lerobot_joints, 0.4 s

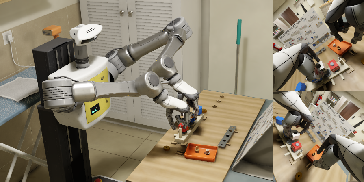R joints 114 74 -100 125 80 -48 57, 619 -157 130, 4 2 -100, 90 44 4, 13, tips 15 30 134, 16 71 136, 7 47 80, -11 44 71. L joints 114 44 -91 119 72 -77 104, 605 -22 114, 4 1 -100, -100 0 -4, 23, tips 14 -24 134, 17 -78 136, 7 -48 70, -11 -46 61. Torso joints 534. Base. Camera 1184 -1476 954, -45 79 -42, 88 47 -6
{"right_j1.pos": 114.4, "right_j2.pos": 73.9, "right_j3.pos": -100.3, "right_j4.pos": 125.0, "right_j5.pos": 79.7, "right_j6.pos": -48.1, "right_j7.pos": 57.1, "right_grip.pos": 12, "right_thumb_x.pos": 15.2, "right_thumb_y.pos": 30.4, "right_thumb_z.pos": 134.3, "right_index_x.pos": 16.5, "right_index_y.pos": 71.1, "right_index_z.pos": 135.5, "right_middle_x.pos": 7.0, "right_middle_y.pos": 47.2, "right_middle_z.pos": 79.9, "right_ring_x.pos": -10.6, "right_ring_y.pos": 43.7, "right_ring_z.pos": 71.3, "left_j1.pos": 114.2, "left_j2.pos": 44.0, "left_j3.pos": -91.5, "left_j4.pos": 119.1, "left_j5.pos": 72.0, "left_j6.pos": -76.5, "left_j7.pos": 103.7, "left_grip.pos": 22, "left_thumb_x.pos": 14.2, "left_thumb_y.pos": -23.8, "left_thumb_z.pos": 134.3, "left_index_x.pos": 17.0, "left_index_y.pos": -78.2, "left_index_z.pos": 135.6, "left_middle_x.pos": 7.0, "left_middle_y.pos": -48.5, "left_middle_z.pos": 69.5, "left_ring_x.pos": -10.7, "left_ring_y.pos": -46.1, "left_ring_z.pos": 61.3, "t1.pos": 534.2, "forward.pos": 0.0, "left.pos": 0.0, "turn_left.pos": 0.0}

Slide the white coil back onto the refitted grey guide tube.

{"right_j1.pos": 114.4, "right_j2.pos": 73.7, "right_j3.pos": -100.2, "right_j4.pos": 125.0, "right_j5.pos": 79.6, "right_j6.pos": -48.1, "right_j7.pos": 57.3, "right_grip.pos": 12, "right_thumb_x.pos": 15.4, "right_thumb_y.pos": 30.4, "right_thumb_z.pos": 134.4, "right_index_x.pos": 16.2, "right_index_y.pos": 71.1, "right_index_z.pos": 135.5, "right_middle_x.pos": 6.9, "right_middle_y.pos": 47.3, "right_middle_z.pos": 80.1, "right_ring_x.pos": -10.7, "right_ring_y.pos": 43.9, "right_ring_z.pos": 70.8, "left_j1.pos": 114.1, "left_j2.pos": 44.3, "left_j3.pos": -91.4, "left_j4.pos": 119.3, "left_j5.pos": 72.0, "left_j6.pos": -76.5, "left_j7.pos": 103.6, "left_grip.pos": 8, "left_thumb_x.pos": 14.2, "left_thumb_y.pos": -30.8, "left_thumb_z.pos": 133.3, "left_index_x.pos": 17.1, "left_index_y.pos": -71.8, "left_index_z.pos": 134.5, "left_middle_x.pos": 7.0, "left_middle_y.pos": -48.5, "left_middle_z.pos": 69.4, "left_ring_x.pos": -10.6, "left_ring_y.pos": -45.7, "left_ring_z.pos": 61.7, "t1.pos": 534.2, "forward.pos": 0.0, "left.pos": 0.0, "turn_left.pos": 0.0}
